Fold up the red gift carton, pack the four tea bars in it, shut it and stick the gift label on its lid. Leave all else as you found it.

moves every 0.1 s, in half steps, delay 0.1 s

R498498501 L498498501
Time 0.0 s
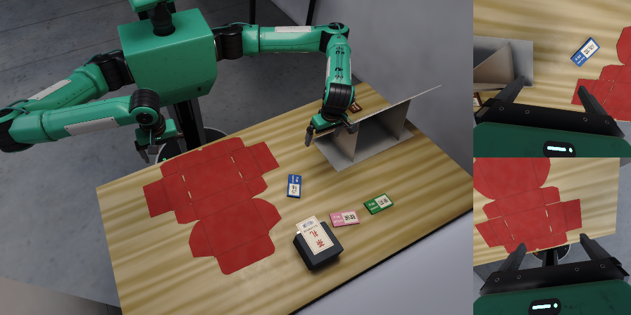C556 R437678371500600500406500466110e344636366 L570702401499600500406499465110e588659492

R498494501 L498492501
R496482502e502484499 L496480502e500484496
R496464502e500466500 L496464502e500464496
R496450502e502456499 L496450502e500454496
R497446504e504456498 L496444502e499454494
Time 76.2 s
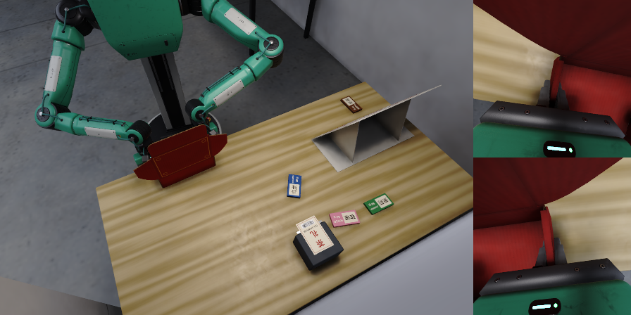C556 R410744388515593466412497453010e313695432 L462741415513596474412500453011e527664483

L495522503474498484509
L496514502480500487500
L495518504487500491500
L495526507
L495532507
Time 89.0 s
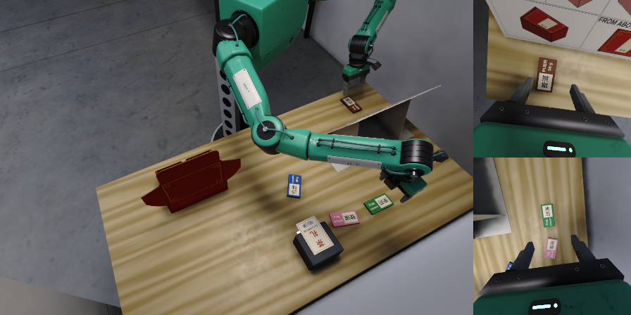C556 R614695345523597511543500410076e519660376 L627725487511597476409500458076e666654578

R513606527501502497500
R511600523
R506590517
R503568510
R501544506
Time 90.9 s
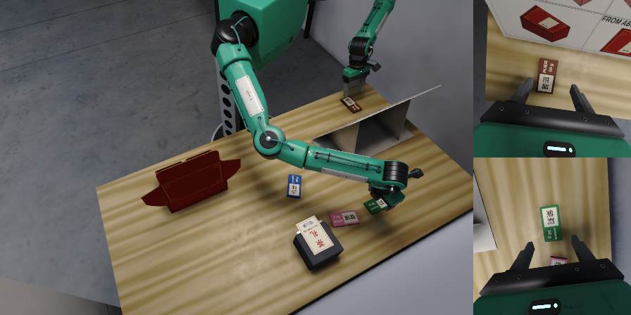C556 R620729352524596511542500409076e520676381 L628729487511597477409500458076e666655579

R542560517498504501500 L517564498
R524552513 L507552501e497522493
R507546505 L501542502e498514492
R498534501499502498500 L498528501
R496524502 L498520501
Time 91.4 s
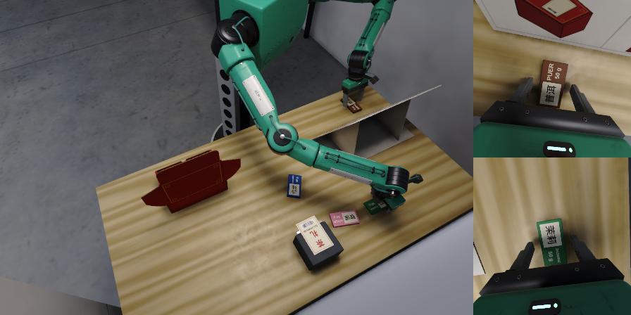C556 R628744355523597510539500408076e530681388 L631744487511597477410500457076e665662578

R499510503
L498502501
hold
R496498502500500500470 L496498500500500500470
hold
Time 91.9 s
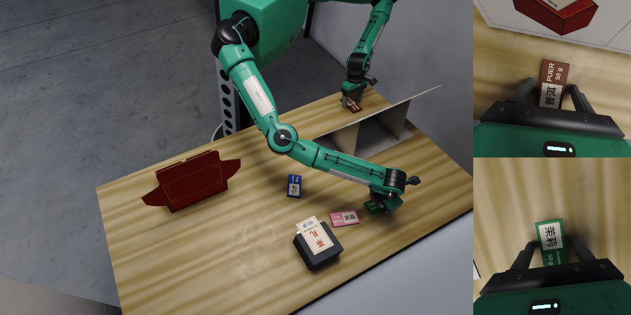C556 R628746355524597510539500408076e530683389 L631746487512597477410500457075e665663578

R498498501
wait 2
L500498500500500500493
R498498501500500500493
hold
L498498501500500500504
R496498502500500500504
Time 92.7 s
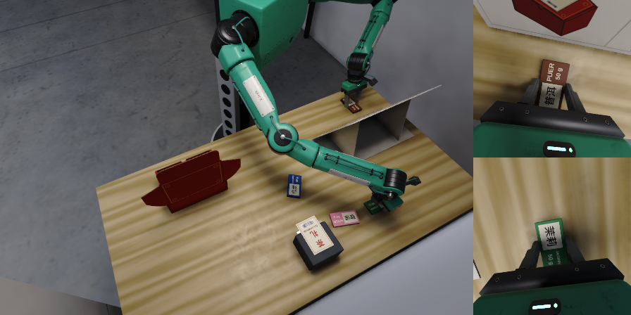C556 R628746355524597510539500408051e531683389 L631746486511597477410500457051e665663578

hold
hold
hold
R498476501 L498476501
R498452501 L500448504
R498418501e495464480 L513420523
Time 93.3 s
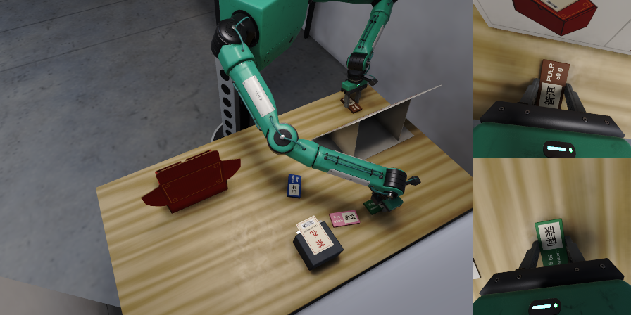C556 R628745355523597510539500408051e530682388 L631745486511597477410500457051e665663578

R496396502 L526404545
R498380501 L539404568
R499378503 L546412582
R498378501 L551420591e458450625
R498380501 L550422594
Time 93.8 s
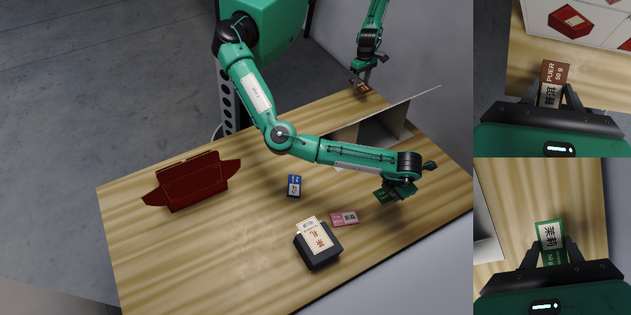C556 R628719355524597510539500408051e528672383 L639723499511596476410500457051e662650598

R498380501 L549422596
R498380501 L546422595
R498378501 L541426589
R497380499e517432498 L534434579
R497390499 L524448559
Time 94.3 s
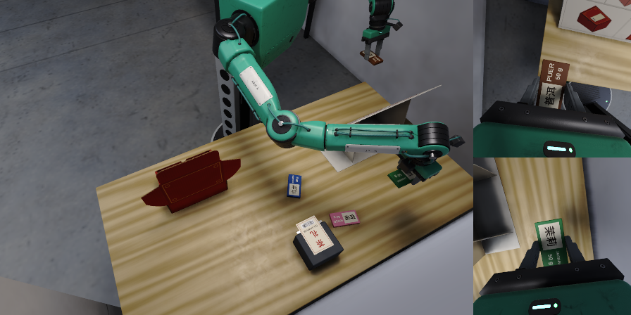C556 R628688355524597510539500408051e530658380 L651703523511596476410500457051e643643629

R497400499 L515464540
R497426499 L507480519
R497450499
R497476499 L497498499
hold
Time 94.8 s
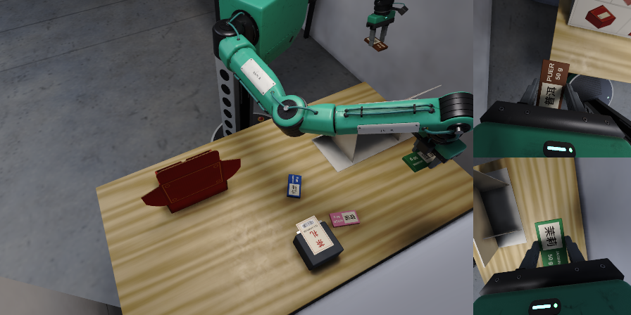C556 R628666355524597511539500408051e533645381 L655695533511596476410500457051e635643638

hold
hold
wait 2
R494500501
hold
hold
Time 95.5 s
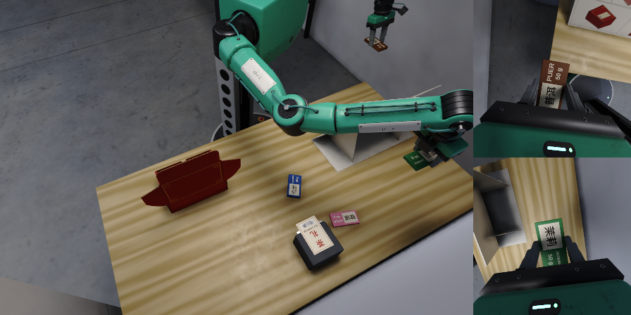C556 R628665355524597511539500408051e533645381 L654695533511596476410500457051e635643638

hold
B500498498
B499492490
R495498498 B496484479
B494475468
B492467457
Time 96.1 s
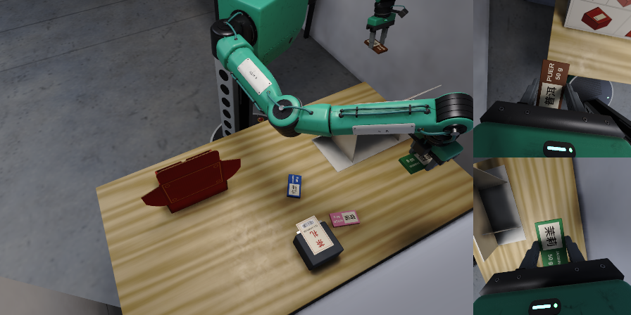C556 R621665351524597510537500407051e526645378 L653696527510596476409500460051e636643632

B490459447
B488453438
B487448431
B485444425
B484440421
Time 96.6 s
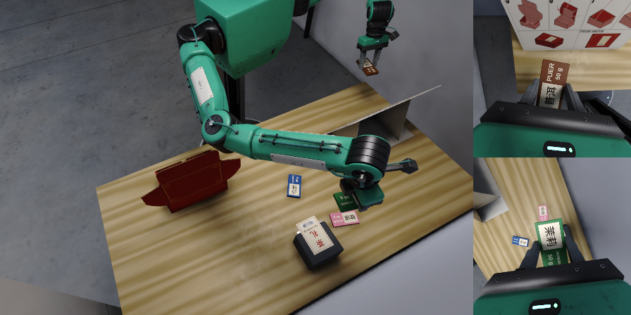C556 R564665320525597505518500402051e478645367 L630695487506597474402500479051e635643594

B483438418
B483437417
B483438418
R500496504498500501500 B484440421
B485443424
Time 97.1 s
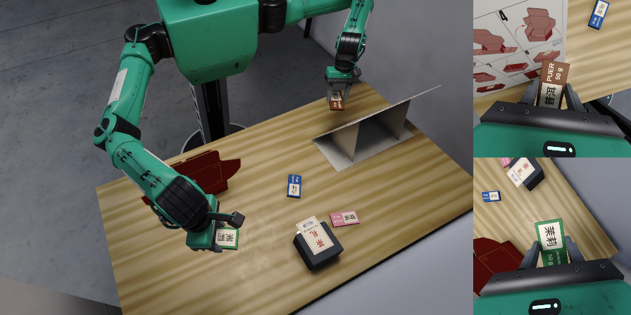C556 R473665298526597498488501401051e404645368 L585695439498597474400500508051e621643540

B486447430
B488452437
B490458445
B492466455
R504498503 B494474465
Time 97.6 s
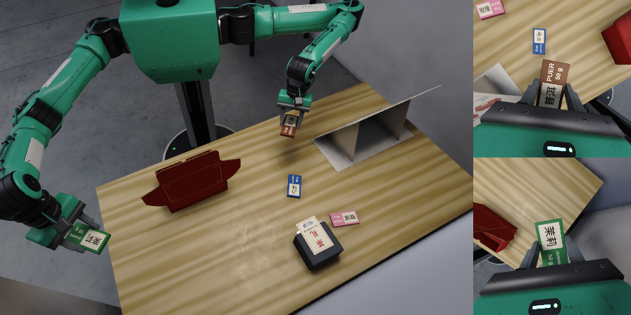C556 R395665301524597491465500406051e345645385 L537695410492597475405500532051e597643500

B496482477
B498491488
hold
hold
hold
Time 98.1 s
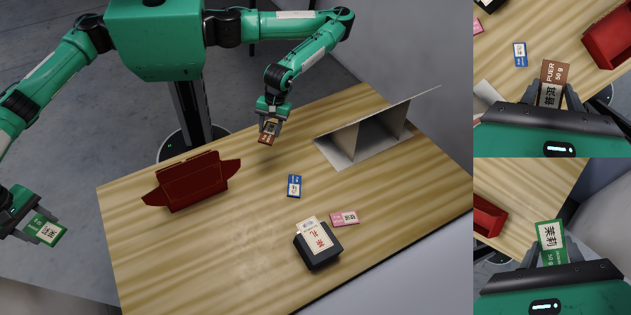C556 R372665306524597489458500409051e328645393 L522695404490597476408500539051e588643488

hold
hold
L495476503
R499498503 L491452500
L476422496500498500500
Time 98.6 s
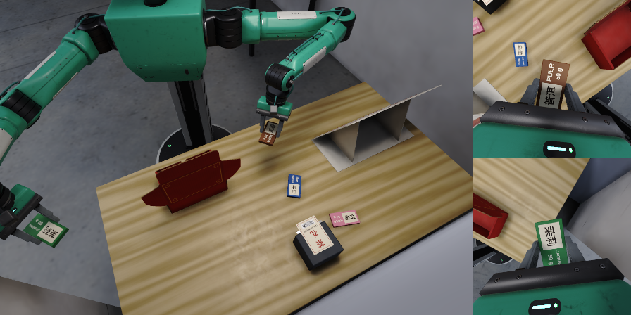C556 R372665305523597489458500409051e328645393 L522694404490597476408500539051e588643489

L457406494500496500500
L430408489500490500500
L411422486500484500500
L395444480500480500500e466460361
L387464477500478500500e452452356
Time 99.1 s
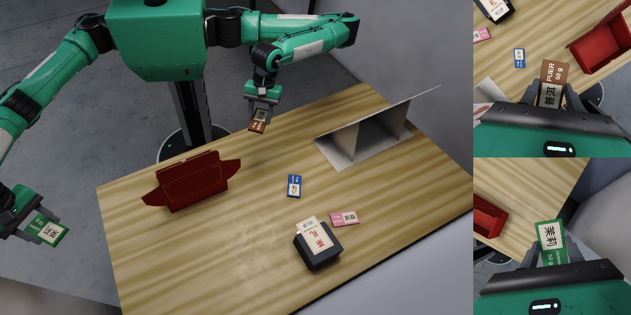C556 R373665305523597489458500409051e329645393 L509673401492597475405500532051e586638470

L381482475498478501500
L380496476498476501500
L381510475499474503500
L385522474501474502500e404476375
L388532470498472501500e398482385
